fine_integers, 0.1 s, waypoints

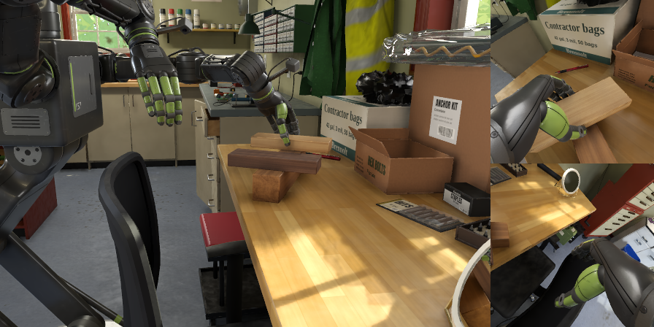R 358 -259 1076, 4 3 -100, 47 -88 -1, 89, tips 15 -5 124, 21 99 126, 4 99 125, -13 99 122, -27 98 106. L 636 -13 980, 32 -13 -94, -38 -93 0, 61, tips 15 -8 124, 21 -84 125, 4 -83 125, -13 -82 121, -28 -81 109. Camera 508 -1079 1192, 1 97 -26, 100 -1 1
35813,-25854,107559,-30248,-7553,-701,8917,1504,-521,12446,2092,9900,12555,414,9892,12528,-1266,9938,12187,-2747,9790,10569,63639,-1316,98034,29695,-5829,5284,6050,1509,-791,12447,2105,-8370,12537,394,-8314,12516,-1263,-8233,12142,-2760,-8102,10901

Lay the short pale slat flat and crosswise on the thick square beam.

35839,-25849,107592,-30273,-7408,-720,8909,1509,-568,12472,2089,9936,12536,418,9936,12514,-1262,9958,12184,-2765,9873,10512,63564,-1198,97288,29759,-5765,5370,4646,1513,-4679,11646,2094,-6455,12326,442,-7179,12313,-1233,-7798,12140,-2755,-7908,10927
